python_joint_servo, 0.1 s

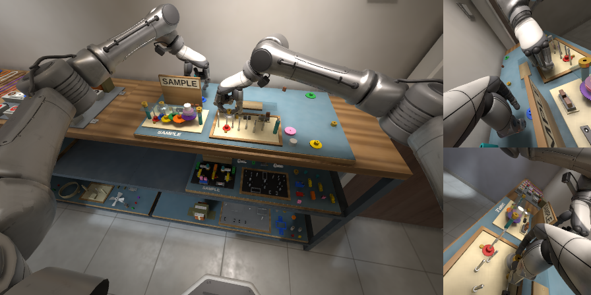R joints 81 33 -64 91 94 -62 -12, 656 70 910, 0 -2 -100, 12 99 -2, 4, tips 17 37 122, 19 67 123, 7 47 72, -11 44 64. L joints 76 47 -51 68 105 -76 -42, 770 206 933, 0 0 -100, -26 97 0, 12, tips 15 -31 134, 16 -71 135, 7 -47 80, -11 -43 71. Torso joints 598. Base. Camera 135 13 1296, 67 11 -74, 16 -99 0
right.servo_j([1.420, 0.579, -1.112, 1.588, 1.633, -1.084, -0.210])
right.gripper.move(0.004)
right.move_thumb(0.017, 0.037, 0.122)
right.move_index(0.019, 0.067, 0.123)
right.move_middle(0.007, 0.047, 0.072)
right.move_ring(-0.011, 0.044, 0.064)
left.servo_j([1.323, 0.827, -0.893, 1.179, 1.834, -1.332, -0.734])
left.gripper.move(0.012)
left.move_thumb(0.015, -0.031, 0.134)
left.move_index(0.016, -0.071, 0.135)
left.move_middle(0.007, -0.047, 0.080)
left.move_ring(-0.011, -0.043, 0.071)
torso.move(0.598)
base.move(0.000, 0.000, 0.000)

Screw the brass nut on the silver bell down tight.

right.servo_j([1.379, 0.608, -1.159, 1.770, 1.216, -1.071, 0.476])
right.gripper.move(0.000)
right.move_thumb(0.018, 0.044, 0.119)
right.move_index(0.020, 0.060, 0.121)
right.move_middle(0.007, 0.047, 0.070)
right.move_ring(-0.011, 0.044, 0.062)
left.servo_j([1.323, 0.825, -0.893, 1.176, 1.833, -1.332, -0.735])
left.move_index(0.016, -0.070, 0.135)
left.move_ring(-0.011, -0.044, 0.071)
